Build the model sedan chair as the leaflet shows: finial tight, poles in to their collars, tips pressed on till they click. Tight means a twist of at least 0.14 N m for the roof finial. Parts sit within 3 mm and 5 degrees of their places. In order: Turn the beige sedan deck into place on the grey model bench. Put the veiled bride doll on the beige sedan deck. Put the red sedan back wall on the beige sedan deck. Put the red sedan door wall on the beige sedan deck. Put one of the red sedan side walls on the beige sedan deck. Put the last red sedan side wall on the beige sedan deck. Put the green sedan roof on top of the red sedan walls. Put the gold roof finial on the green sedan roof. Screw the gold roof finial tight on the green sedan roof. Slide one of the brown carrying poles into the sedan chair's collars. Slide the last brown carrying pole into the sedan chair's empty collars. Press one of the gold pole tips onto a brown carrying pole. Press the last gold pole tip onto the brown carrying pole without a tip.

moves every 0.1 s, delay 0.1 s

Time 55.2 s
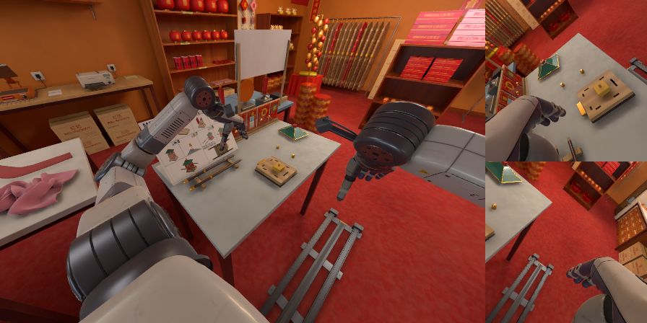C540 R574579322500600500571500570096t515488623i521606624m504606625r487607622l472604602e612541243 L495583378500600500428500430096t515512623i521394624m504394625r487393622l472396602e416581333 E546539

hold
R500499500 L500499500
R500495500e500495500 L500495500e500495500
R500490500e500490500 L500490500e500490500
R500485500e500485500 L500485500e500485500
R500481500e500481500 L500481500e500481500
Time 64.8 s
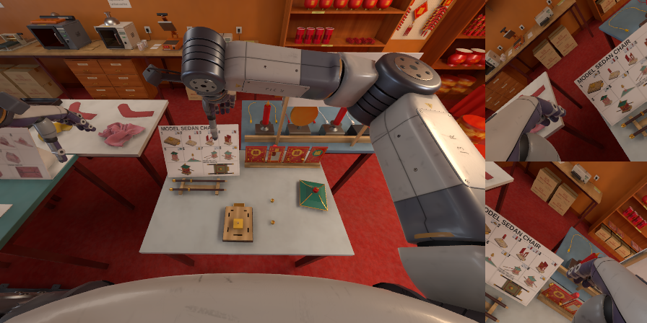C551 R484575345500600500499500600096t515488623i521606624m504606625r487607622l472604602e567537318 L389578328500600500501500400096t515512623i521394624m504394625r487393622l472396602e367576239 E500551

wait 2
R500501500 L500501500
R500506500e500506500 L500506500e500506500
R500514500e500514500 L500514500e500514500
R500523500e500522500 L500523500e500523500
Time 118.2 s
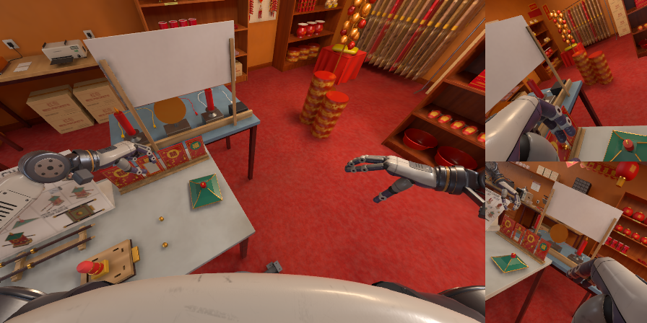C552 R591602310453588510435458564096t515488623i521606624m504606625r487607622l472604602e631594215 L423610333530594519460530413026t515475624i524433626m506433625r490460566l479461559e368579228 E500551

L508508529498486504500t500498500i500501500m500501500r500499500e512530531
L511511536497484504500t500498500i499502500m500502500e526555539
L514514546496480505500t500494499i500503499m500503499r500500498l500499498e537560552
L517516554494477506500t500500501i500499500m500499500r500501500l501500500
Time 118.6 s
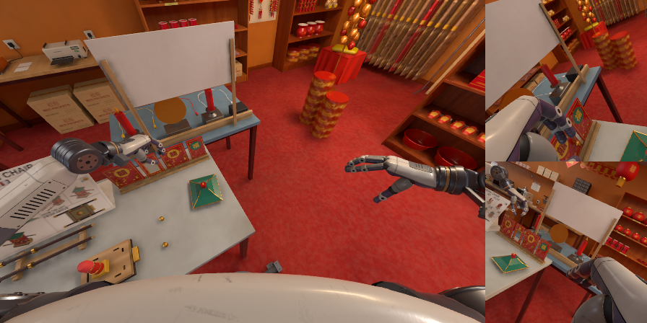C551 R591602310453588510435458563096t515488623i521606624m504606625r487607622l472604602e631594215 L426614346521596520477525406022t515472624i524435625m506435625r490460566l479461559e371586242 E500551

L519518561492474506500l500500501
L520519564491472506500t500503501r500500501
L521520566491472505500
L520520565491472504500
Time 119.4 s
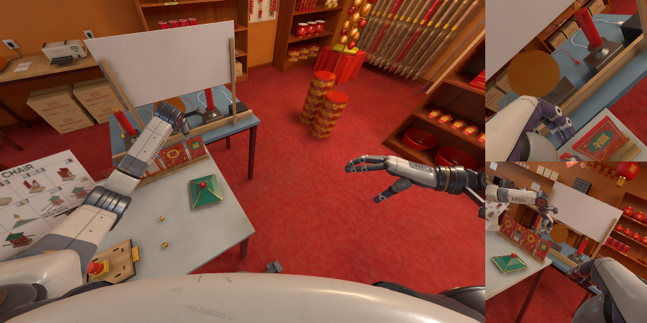C552 R591602310453588510435458564096t515488623i521606624m504606625r487607622l472604602e631594215 L438628391501600504540503408023t515472625i524434625m506434625r490460566l478461560e414603292 E500551

L503516514498493501500
L501512505
hold
hold
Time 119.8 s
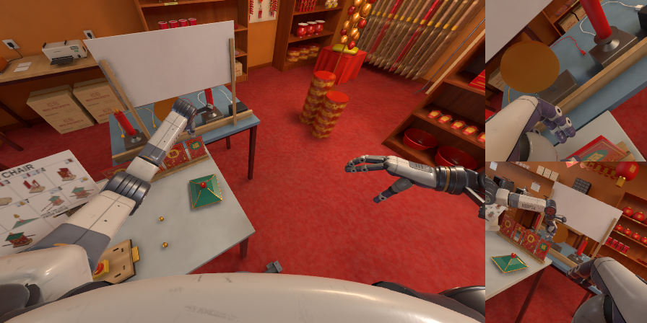C551 R591602310453588510435458564096t515488623i521606624m504606625r487607622l472604602e631594215 L440634398500600500550500414023t515472625i524434625m506434625r490460566l478461560e424600299 E500551

hold
L499509499
L499516499
L499521499
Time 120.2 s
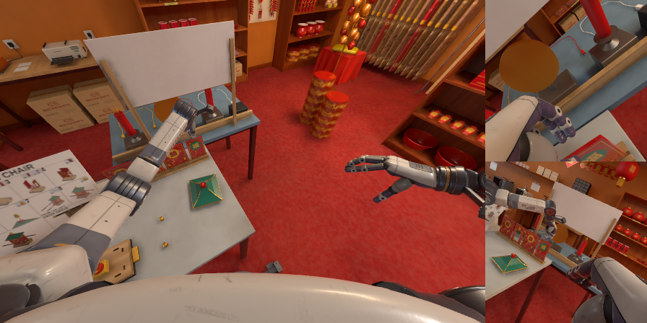C551 R591602310453587510435458564096t515488623i521606624m504606625r487607622l472604602e631594215 L440635398500600500550500414023t515472625i524434625m506434625r490460566l478461560e424600299 E500551

L499518500
L499516500
L500513499
L500509500
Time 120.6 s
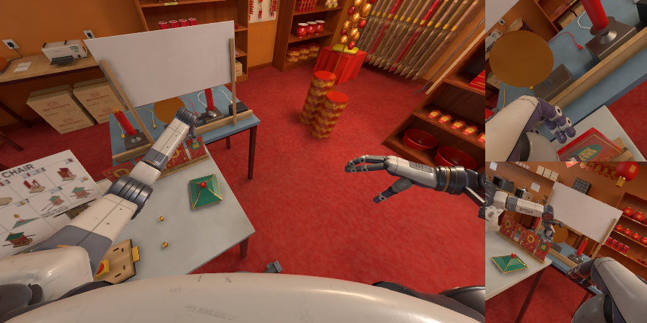C551 R591602310453588510435458564096t515488623i521606624m504606625r487607622l472604602e631594215 L440643398500600500550500414023t515472625i524434625m506434625r490460566l478461560e425602298 E500551

L500505500
hold
L500500500
Lt500494500i500505500m500505500
hold
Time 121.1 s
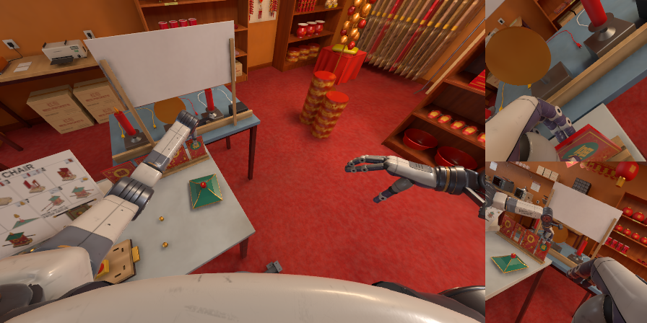C551 R591602310453588510435458564096t515488623i521606624m504606625r487607622l472604602e631594215 L440645398500600500550500414023t515472625i524434625m506434625r490460566l478461560e425603297 E500551

Lt500494500i500505500
Lt500495500i500505500m500505500
Lt500495500i500505500m500505500
Lt500495500i500505500m500505500
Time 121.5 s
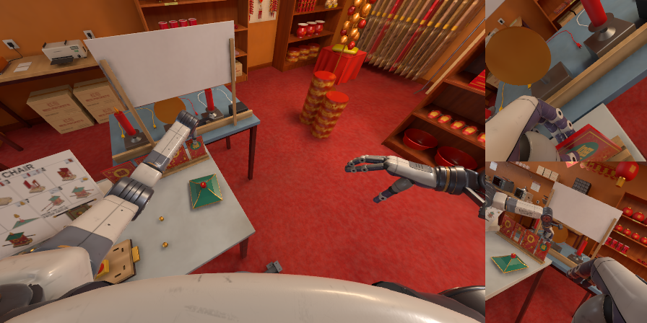C551 R591602310453588510435458564096t515488623i521606624m504606625r487607622l472604602e631594215 L440645398500600500550500414011t515465625i524440625m506440625r490460566l478461560e425603297 E500551

Lt500495500i500505500m500505500
Lt500499500i500506500m500505500
Lt500495498i499502499m500501499l501500499
Lt501491496i499502498m499502498r500500497l501500497
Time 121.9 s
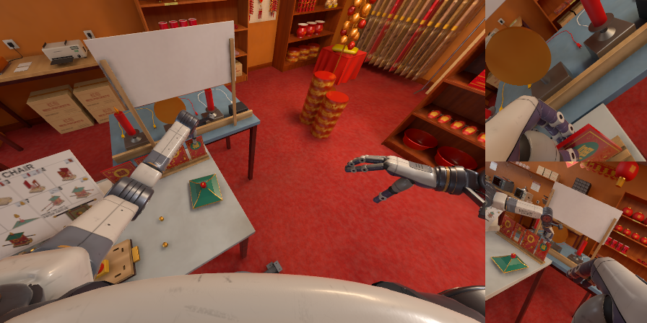C551 R591602310453587510435458564096t515488623i521606624m504606625r487607622l472604602e631594215 L440645398500600500550500414003t515463625i524445626m507445626r490460566l478461560e425603298 E500551

Lm500501498
Lt501490498i499505499m500504499r500500497
Lt501492498m500505499r500500497l500500497
hold
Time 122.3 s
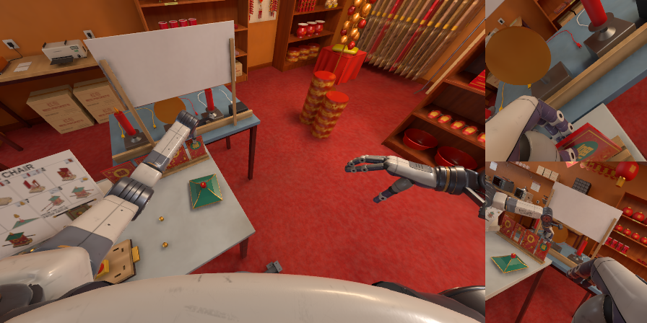C551 R591602310453588510435458564096t515488623i521606624m504606625r487607622l472604602e631594215 L440645398500600500550500414002t515461624i524444625m507444625r490460563l479461557e425603297 E500551

hold
Lt501491497r500499498l500499498
L500496500
L500488500
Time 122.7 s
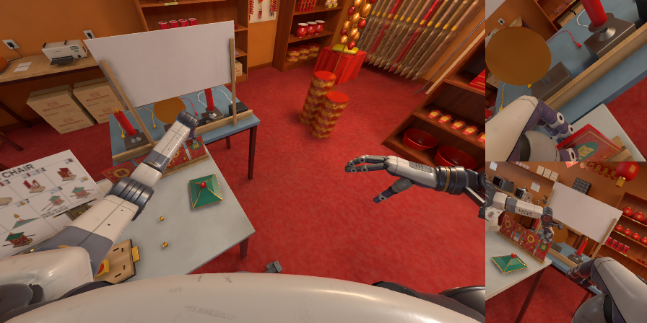C551 R591602310453588510435458564096t515488623i521606624m504606625r487607622l472604602e631594215 L440645398500600500550500414002t515462625i524445626m507445626r490460560l478460554e425603297 E500551

L502479496500503500500r500499498l500499499
L506473489500510500500e483498495
L511471480500518500500
L514471473500524500500
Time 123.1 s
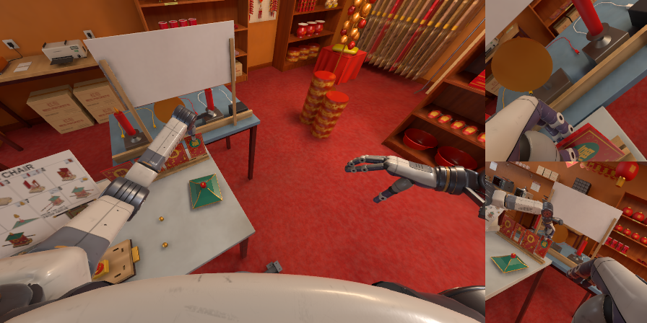C551 R591602310453587510435458564096t515488623i521606624m504606625r487607622l472604602e631594215 L442637395500600501543501410002t515462625i524445626m507445626r490459558l478459553e422603297 E500551

L517472467500528500500
L519473464500531500500
L520475463500533499500
L520476462500533499500
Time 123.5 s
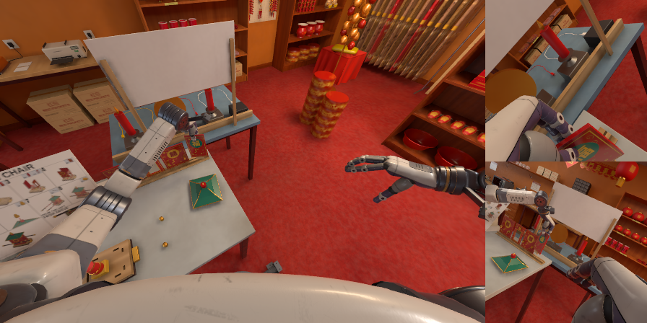C551 R591602310453587510435458564096t515488623i521606624m504606625r487607622l472604602e631594215 L448626383499600501507501400002t515462625i524445626m507445626r490459558l478459553e412604290 E500551

L519479462500533499500
L518481463500533499500
L514486469499530499500
L510490478499527499500
